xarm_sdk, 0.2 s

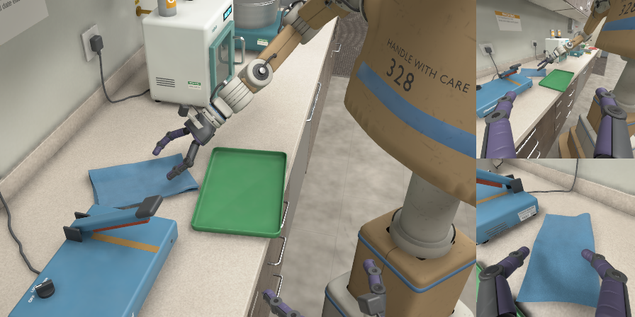R 391 -456 67, 82 -5 -58, -6 -100 0, 85, tips 0 -51 146, 0 51 146. L 377 115 241, -23 -95 -20, -97 22 7, 126, tips 0 75 146, 0 -74 147. Camera 671 411 765, -39 -69 -61, -87 49 0
right.set_servo_cartesian([390.6, -455.9, 67.1, 179.9, -54.8, -3.2])
right.set_gripper_position(576)
right.move_thumb(0.0, -51.3, 145.9)
right.move_index(0.0, 50.8, 146.4)
left.set_servo_cartesian([376.9, 114.9, 241.4, 161.8, -77.9, -84.9])
left.set_gripper_position(850)
left.move_thumb(0.0, 74.6, 146.0)
left.move_index(0.0, -74.1, 146.5)

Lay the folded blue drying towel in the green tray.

right.set_servo_cartesian([354.8, -433.2, 79.3, 179.8, -54.9, -6.8])
right.set_gripper_position(580)
right.move_thumb(0.0, -51.4, 145.7)
right.move_index(0.0, 51.1, 146.1)
left.set_servo_cartesian([376.8, 115.1, 241.4, 162.1, -77.9, -85.1])
